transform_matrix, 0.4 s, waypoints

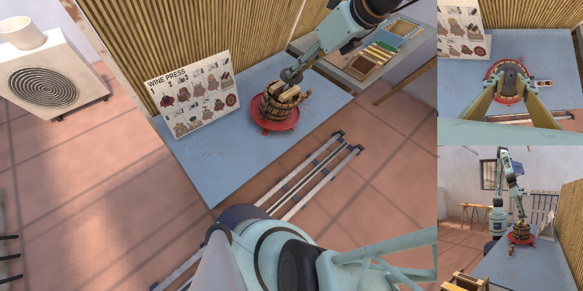R 650 246 1053, 22 33 -92, 84 -55 1, 36. Base. Head 31 64. Camera 34 242 1445, 38 23 -90, 51 -86 0
matrix: 0.504 0.835 0.221 0.650 0.769 -0.550 0.326 0.246 0.394 0.005 -0.919 1.053; gripper: 0.036
base: 0.000 0.000 0.000
head: 0.539 1.113

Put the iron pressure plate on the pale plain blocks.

matrix: 0.505 0.835 0.216 0.651 0.766 -0.550 0.332 0.246 0.397 -0.002 -0.918 1.046; gripper: 0.026
